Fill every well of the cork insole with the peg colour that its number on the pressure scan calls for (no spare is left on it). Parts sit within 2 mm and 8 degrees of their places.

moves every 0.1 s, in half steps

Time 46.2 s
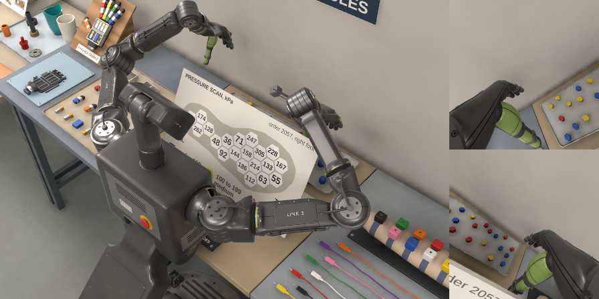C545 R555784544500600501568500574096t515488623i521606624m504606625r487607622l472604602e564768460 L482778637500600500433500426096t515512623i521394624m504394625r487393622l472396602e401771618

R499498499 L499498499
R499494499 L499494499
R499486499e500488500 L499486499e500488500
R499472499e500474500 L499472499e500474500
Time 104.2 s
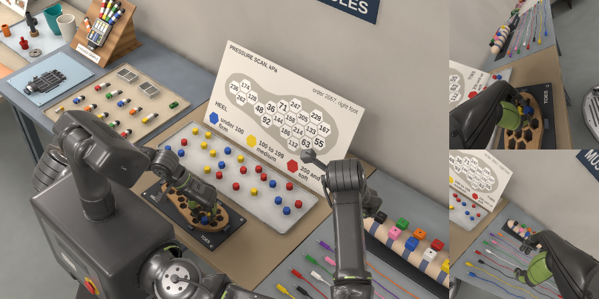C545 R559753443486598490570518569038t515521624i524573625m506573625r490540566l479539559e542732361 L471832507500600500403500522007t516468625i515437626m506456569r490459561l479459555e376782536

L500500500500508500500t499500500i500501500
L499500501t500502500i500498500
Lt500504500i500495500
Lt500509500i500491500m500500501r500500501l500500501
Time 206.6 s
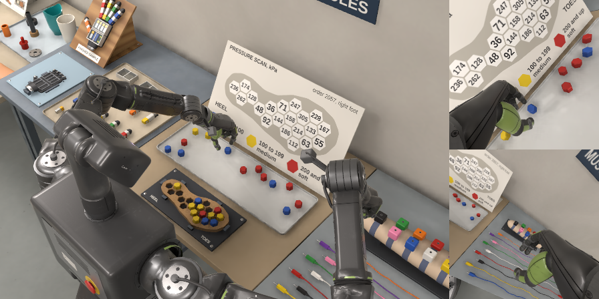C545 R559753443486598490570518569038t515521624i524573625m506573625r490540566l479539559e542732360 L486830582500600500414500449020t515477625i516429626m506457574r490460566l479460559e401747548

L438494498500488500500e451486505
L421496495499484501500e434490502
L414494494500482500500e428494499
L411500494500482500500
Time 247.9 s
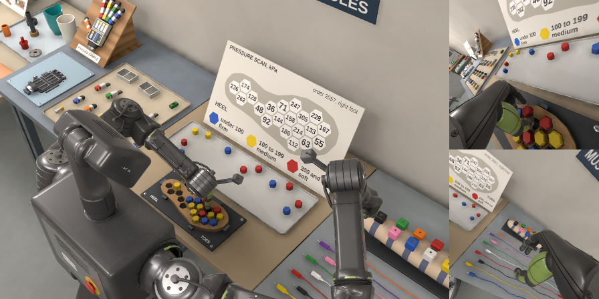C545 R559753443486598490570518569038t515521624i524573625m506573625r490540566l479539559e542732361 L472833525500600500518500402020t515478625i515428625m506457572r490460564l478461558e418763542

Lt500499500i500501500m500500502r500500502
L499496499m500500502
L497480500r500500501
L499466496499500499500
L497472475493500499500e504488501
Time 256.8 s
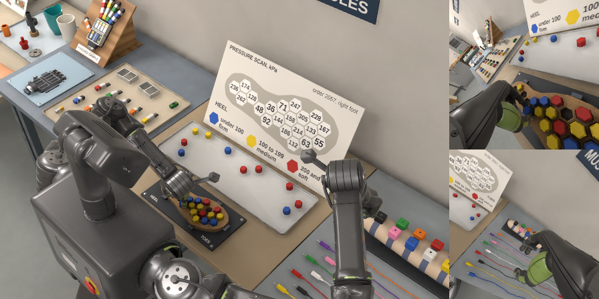C545 R559753443486598490570518569038t515521624i524573625m506573625r490540566l479539559e542732361 L454832523500600499529499404007t515469624i515438626m507457569r490459561l478460555e406764545

hold
hold
L499498501500502500500t500497499i501504499m500500499
Lt500499500i500501500
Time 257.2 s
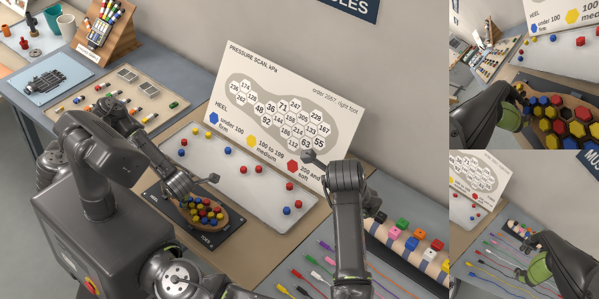C545 R559753443486598490570518569038t515521624i524573625m506573625r490540566l479539559e542732361 L454833523500600499529499404007t515470624i515438626m507457569r490459561l478460555e406764545

L497498500501502499500t500501500i500499500m500500501
Lt500503500i499497500m500500501
L499498499500500500500t500505500i499495500
Lt500508500i500491500m500500502r500500502l500500502
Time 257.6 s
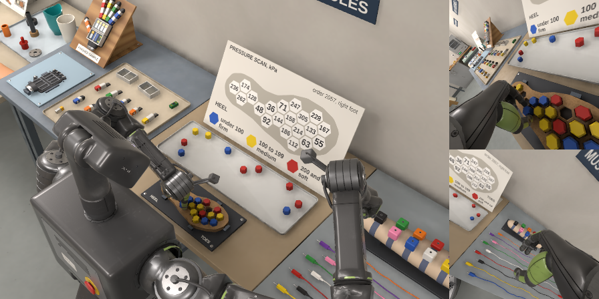C545 R559753443486598490570518569038t515521624i524573625m506573625r490540566l479539559e542732361 L455833523500600500528500404012t515473624i515436626m507456570r490459561l478460555e406764545

Lt500505500i500493500r500501503
Lt500502500m500500502
Lm500500502r500500502l500500502
Li500500499m500500502r500500502
L497496500m500500502r500500502
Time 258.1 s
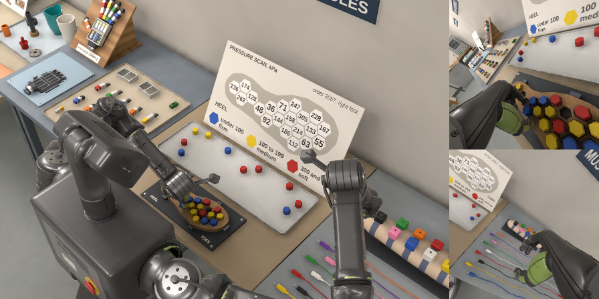C545 R559753443486598490570518569038t515521624i524573625m506573625r490540566l479539559e542732361 L455833523500600500528500404020t515477625i515429626m507457572r490460564l478460558e406764545

L497484500l501500501
L497474497
L498478476
L499490458l500501501
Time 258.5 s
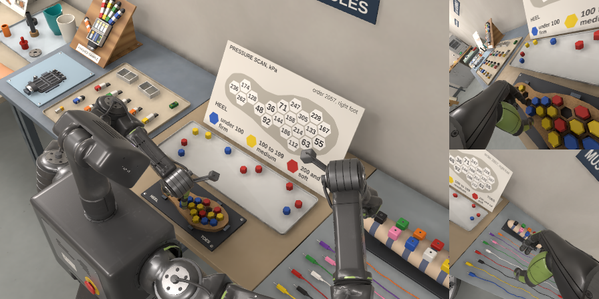C545 R559753443486598490570518569038t515521624i524573625m506573625r490540566l479539559e542732361 L455829521500600500528500404020t515477625i515429625m507457574r490460566l479460559e407763545

L501500467
L500506489
L497512500
L496516501e503502497
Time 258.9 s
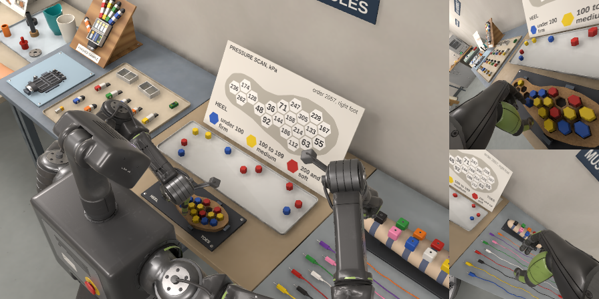C545 R559753443486598490570518569038t515521624i524573625m506573625r490540566l479539559e542732361 L455830517500600500528500404020t515477625i515429625m507457574r490460566l479461560e410766543

L496520501i500501501e503502497
L497522503i500501501
L496522501
Li500497502
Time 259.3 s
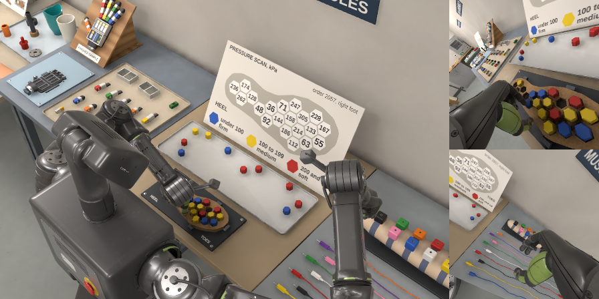C545 R558753442486598490570517569038t515521624i524573625m506573625r490540566l479539559e542732361 L455831517501600502528502404018t515477625i515433624m507457574r490460566l479461560e410765543

Li500496502
Li500495502
L497518497i500494502
L497504497i500493502
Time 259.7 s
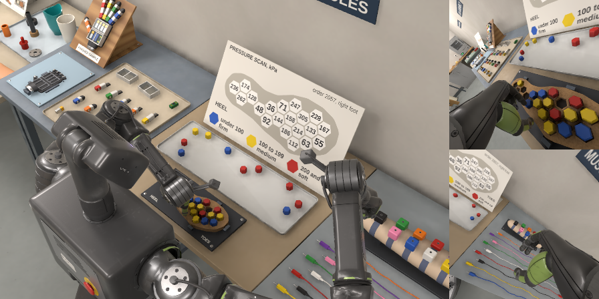C545 R558753442486598490570518569038t515521624i524573625m506573625r490540566l479539559e542732361 L455831517500600502528502404018t515477625i515432625m507457574r490460566l479461560e410765543

L496488501i500493502
L496484516i500494501
L496484527499498499500i500500499
L494488547500494500500i500503499
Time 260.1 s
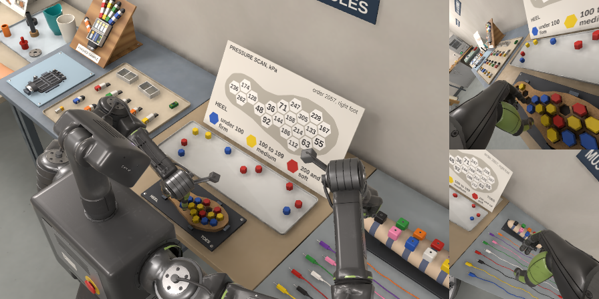C545 R559753443486598489570518569038t515521624i524573625m506573625r490540566l479539559e542732361 L455828522500600500529500404020t515477625i515427626m507457574r490460566l479461560e408763544

L492492565500492500500i500503499
L493496582500492500500e455470515
L493498593500492500500e455472512
L493500599500490500500e458476509
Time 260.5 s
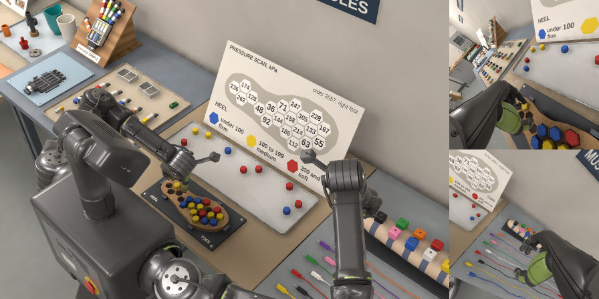C545 R559753443486598490570518569038t515521624i524573625m506573625r490540566l479539559e542732361 L453828540500600500535500406019t515477625i515429626m507457574r490460566l479461560e398758547

L493498599501490499500e466478506
L491498598501490499500
L493498596500490500500
L493498596500490500500
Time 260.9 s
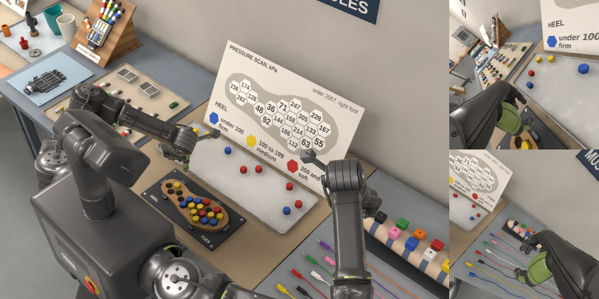C545 R558753443486598490570518569038t515521624i524573625m506573625r490540566l479539559e542732361 L452828559500600500541500409019t515477625i515429626m507457574r490460566l479461560e392754548

L491498598501490499500
L493498599501490499500
L493498596501490499500
L494502586501492499500e518494501
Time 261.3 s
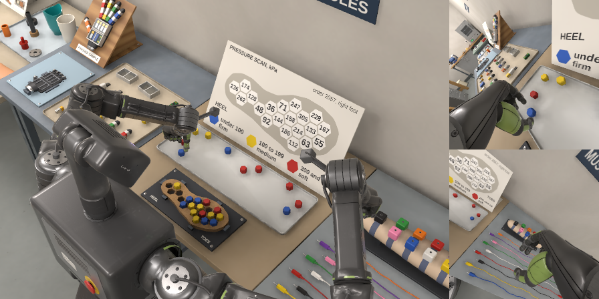C545 R558753443486598490570518569038t515521624i524573625m506573625r490540566l479539559e542732361 L451828581500600499548499412019t515477625i515429626m507457574r490460566l479461560e391754548

L495508574503494500500e523500500
L496512552503496500500
L496518533500496500500
L497512514
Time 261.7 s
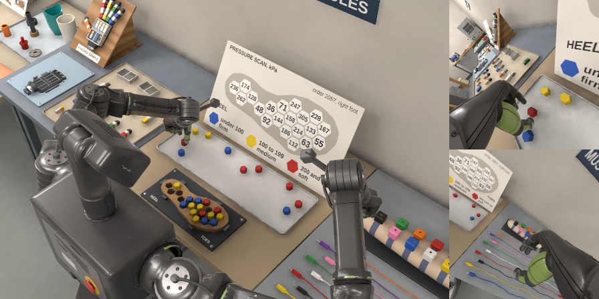C545 R558753443486598490570518569038t515521624i524573625m506573625r490540566l479539559e542732361 L450831594500600499552499415019t515477625i515429626m507457574r490460566l479461560e395755548

hold
hold
hold
hold
L499514499t500495500i500506500
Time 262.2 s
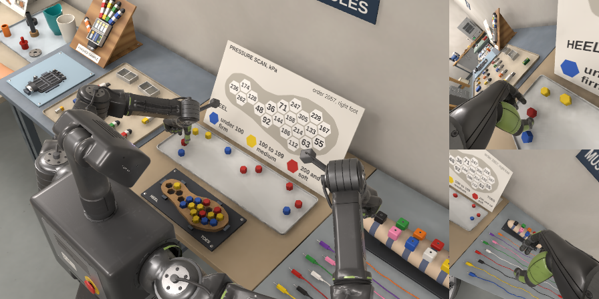C545 R558753443486598490570518569038t515521624i524573625m506573625r490540566l479539559e542732360 L450832594500600500552500415019t515477625i515429626m507457574r490460566l479461560e396755548

L499526499
L499520499t500495500i500506500
Lt500495500i500506500
Lt500495500i500506500
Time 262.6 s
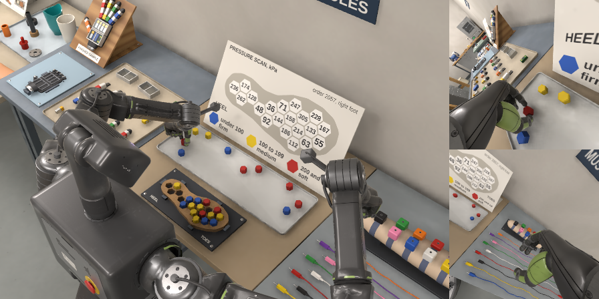C545 R559753443486598489570518569038t515521624i524573625m506573625r490540566l479539559e542732361 L450836594500600500552500415010t515471625i515436626m507457574r490460566l479461560e397757547

Lt500495500i501506500
L499498499t500498499i501504499
Lt500496498i501505498m500500498r500500498l500499498
Lm500500497r500500497l501500497
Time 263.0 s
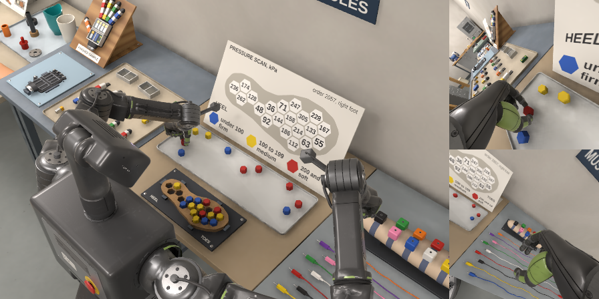C545 R558753443486598490570518569038t515521624i524573625m506573625r490540566l479539559e542732361 L450835594500600500552500415008t515471625i516439626m507457574r490460566l479461560e397757547

L499496499t500492499i500506499m500500497
L499484499t501493499m500500497r500500497l500500498
L497468497
L497460486
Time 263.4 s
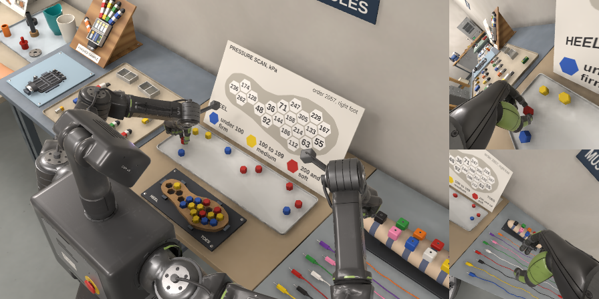C545 R559753443486598489570518569038t515521624i524573625m506573625r490540566l479539559e542732361 L450833594500600500552500415007t515469625i515438626m507456570r490460562l479461556e396756548

L494460472500502500500
L492468451500506500500i501507498m500500499r500499499l501499499
L492478431500510500500e470484502
L489490414500512500500e475490500
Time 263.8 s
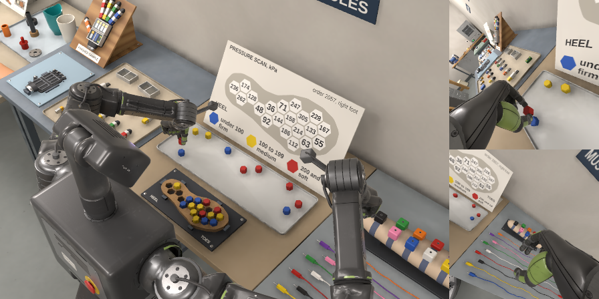C545 R558753443486598489570518569038t515521624i524573625m506573625r490540566l479539559e542732361 L449826584500600500548500412007t515470625i515439626m507456569r490459561l479460555e390752548

L486498403500512500500e477494500
L486500397500512500500
L486498397499512501500
L487498398497512500500
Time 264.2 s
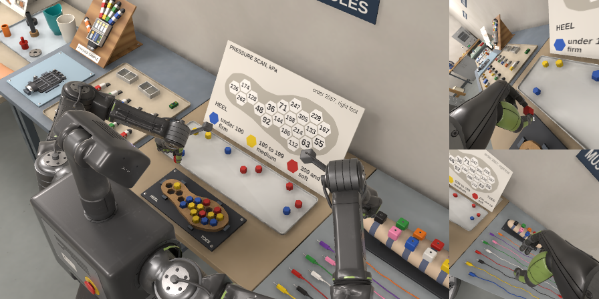C545 R558753443486598489570518569038t515521624i524573625m506573625r490540566l479539559e542732361 L447826565500600501541501409007t515470625i515439626m507456569r491459561l479460555e385752548

L487500401499514499500
L488502410499512501500
L489502422499510501500
L492506442500508500500e517508500
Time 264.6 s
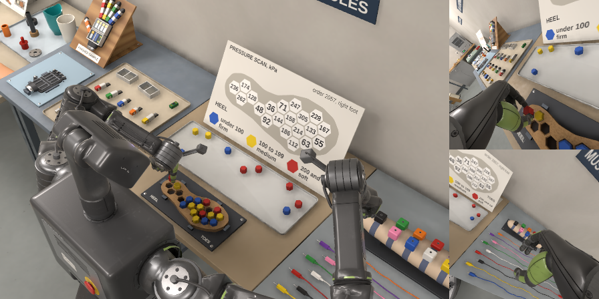C545 R558753443486598490570518569038t515521624i524573625m506573625r490540566l479539559e542732361 L445826542500600500531500405007t515470625i515439626m507456569r491459561l479460555e386755548

L494508463
L497514483
L497522494497500500500
L499520499
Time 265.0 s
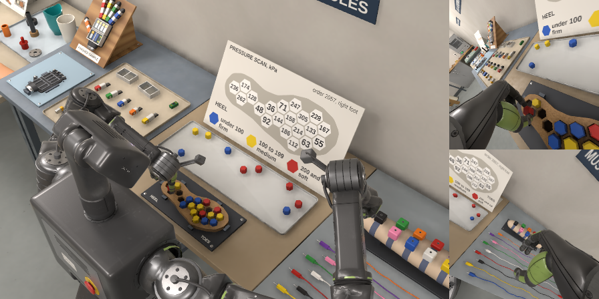C545 R559753443486598490570518569038t515521624i524573625m506573625r490540566l479539559e542732361 L444830537500600500530500404007t515470625i515439626m507456569r491459561l479460555e389757547

L499516499
L497508500
L497504500
hold
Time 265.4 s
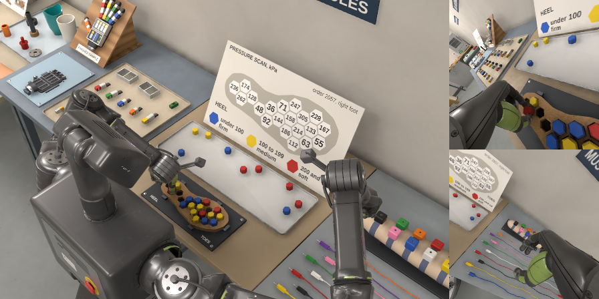C545 R559753443486598490570518569038t515521624i524573625m506573625r490540566l479539559e542732361 L444832537500600500529500404007t515470625i515439626m507456569r491459561l479460555e389758547

hold
hold
L497500500500502500500
L496502501
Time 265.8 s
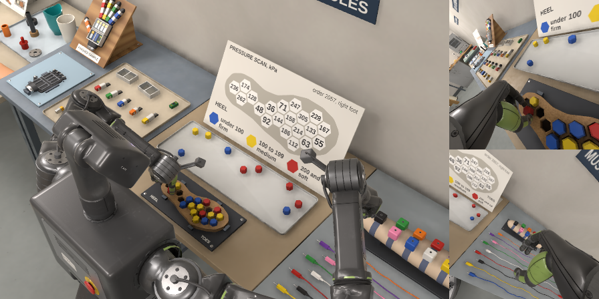C545 R559753443486598490570518569038t515521624i524573625m506573625r490540566l479539559e542732361 L444832537500600500529500404007t515470625i515439626m507456569r491459561l479460555e389758547

L496502501500502500500
L497500500
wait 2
Lt500497499i500503499
Lt501500500i500500501
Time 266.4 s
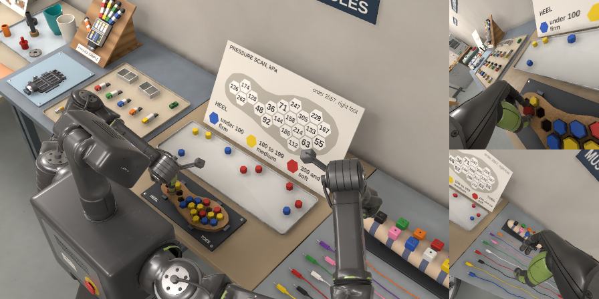C545 R559753443486598490570518569038t515521624i524573625m506573625r490540566l479539559e542732361 L444833538500600500528500404008t515471625i515439626m507456569r491459561l479460555e388758547

Lt500502500i500498500
L497500500500502500500t500504500i500496500
Lt500509500i500489499m500500502r500500501l500500501
L497498500r500500502l500501502
Lt500503500i500494499r500501503l500501503
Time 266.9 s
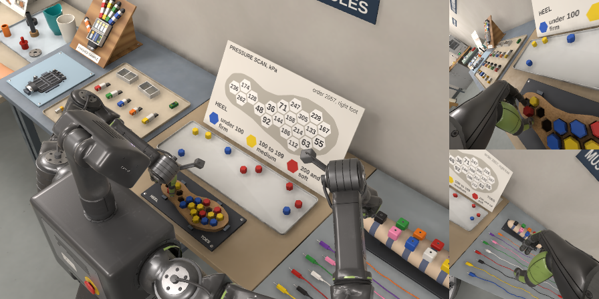C545 R559753443486598490570518569038t515521624i524573625m506573625r490540566l479539559e542732361 L444833538500600500527500404018t515476625i515432626m507456570r491459561l479460555e388758547

Lm499500502r500501503l500501503
Li500501500m499500504
Lr499500502l500500502
L499496499m500500502
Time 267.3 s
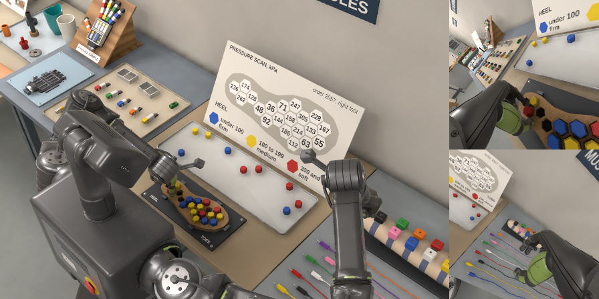C545 R559753443486598490570518569038t515521624i524573625m506573625r490540566l479539559e542732361 L444833538500600500527500404020t515478625i515428626m506457574r490460565l479461559e388758547

L499482499
L499472496
L501478473
L504490456
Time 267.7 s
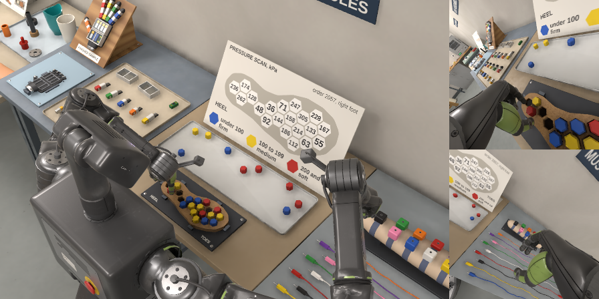C545 R558753443486598490570518569038t515521624i524573625m506573625r490540566l479539559e542732361 L444829537500600500527500404020t515478625i515429626m506457574r490460566l479461560e389758547

L505500466
L501504487e516502498
L499512499
L496518501
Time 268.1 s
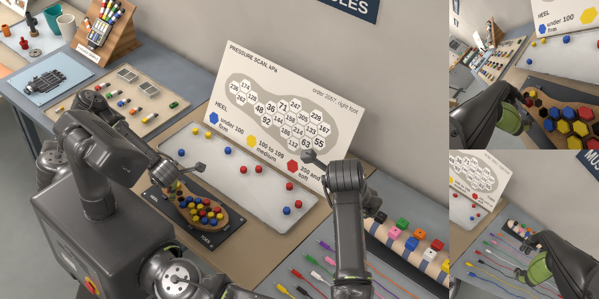C545 R559753443486598490570518569038t515521624i524573625m506573625r490540566l479539559e542732361 L445830531500600500527500404020t515478625i515428626m506457574r490460566l479461560e392759547

L493522502500500500500i500501500
L494524503
L496522501
hold
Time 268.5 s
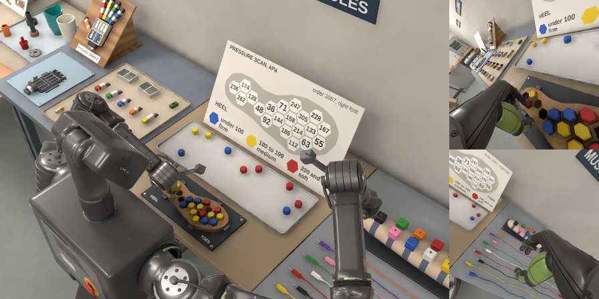C545 R558753442486598490570517569038t515521624i524573625m506573625r490540566l479539559e542732361 L445831532500600502528502404018t515478625i515432624m506457574r490460566l479461560e392760547

Li500496501
hold
L496516499i499495502
L497502497i499494502
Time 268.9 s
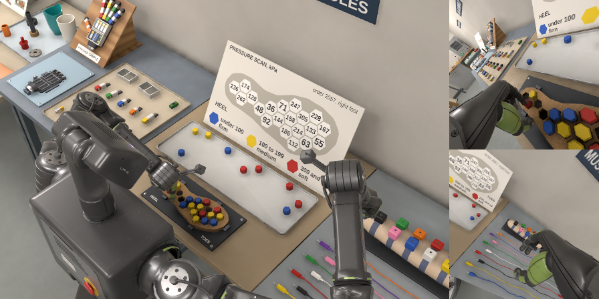C545 R558753442486598490570518569038t515521624i524573625m506573625r490540566l479539559e542732361 L445831532500600503528502404018t515478625i515433624m506457574r490460566l479461560e392760547

L499486499i499493502
L509482506
L524484512499502499500i500499500
L547488521500506500500i501503499e533488501
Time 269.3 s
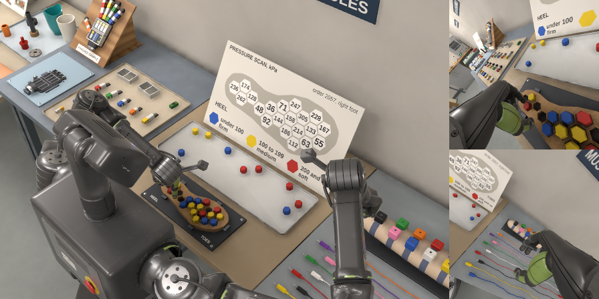C545 R559753443486598489570518569038t515521624i524573625m506573625r490540566l479539559e542732361 L447829533500600500527500404022t515478625i515426626m506457574r490460566l479461560e393759547

L568492527500508500500e548488499
L587496534500510500500e555490498
L597498541500512500500e562492494
L600498544500512500500e566494489
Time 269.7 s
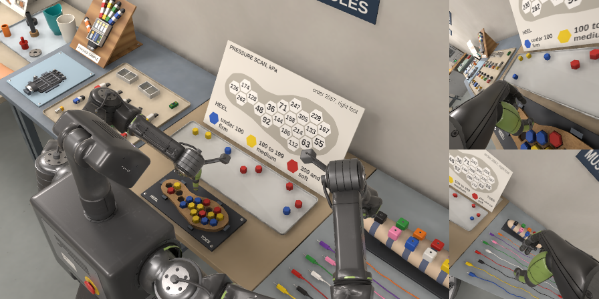C545 R559753443486598490570518569038t515521624i524573625m506573625r490540566l479539559e542732361 L466828541499600500520500402020t515478625i516429625m506457574r490460566l479461560e405757546

L601498543501510499500e568496485
L600496541500510497500e565496482
L601496543500512497500
L600498544501512499500
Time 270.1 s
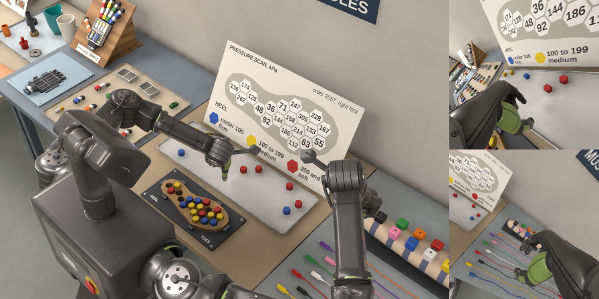C545 R559753443486598490570518569038t515521624i524573625m506573625r490540566l479539559e542732361 L485828549500600500513500401020t515478625i516429625m506457574r490460566l478461560e420756542

L598500543501512499500
L588504539501510499500
L575508532501508499500e566508458
L555514523501506499500
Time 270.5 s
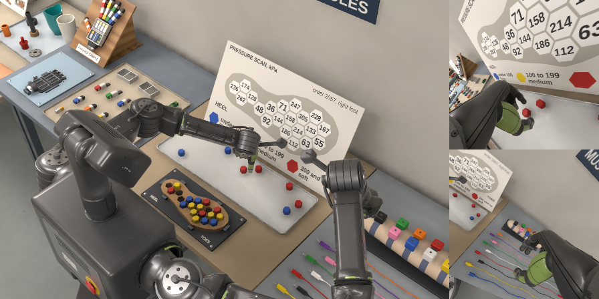C545 R559753443486598489570518569038t515521624i524573625m506573625r490540566l479539559e542732361 L508829558499600500504500400020t515478625i516429625m506457574r490460566l479461560e435758534

L534516517503504497500
L514512508
L500504503501502499500
hold
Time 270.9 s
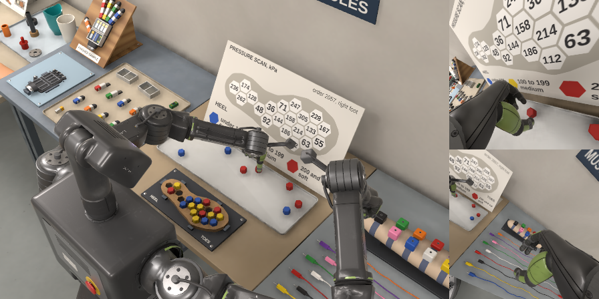C545 R559753443486598490570518569038t515521624i524573625m506573625r490540566l479539559e542732361 L513831561500600501502501400020t515478625i516429625m506457574r490460566l478461560e440760530

hold
L497514500499498499500t500494499i500504500
L499528499
L499522499500498500500i499504500
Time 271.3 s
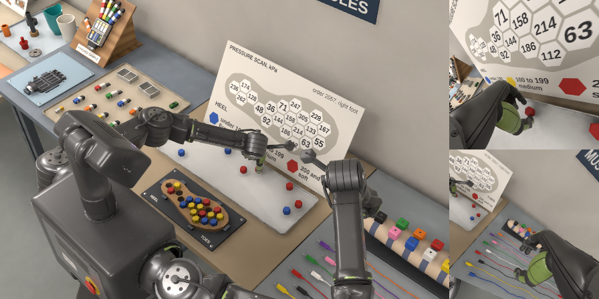C545 R559753443486598490570518569038t515521624i524573625m506573625r490540566l479539559e542732361 L513835561500600500503500400015t515474624i516432625m506457574r490460566l478461560e440762529

Lt499497500i499504500
Lt500498500i500504500
Lt499498500i500505500
Lt500497500i501505500
